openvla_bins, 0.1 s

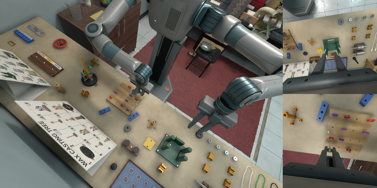R -4 -8 898, -5 36 93, -81 -56 18, 21. L 237 152 609, -27 62 73, 81 56 -18, 35. Base. Camera 1696, 12 -46 -88

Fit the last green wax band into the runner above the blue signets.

113 124 121 128 128 128 0 128 128 128 128 128 128 70 128 128 128
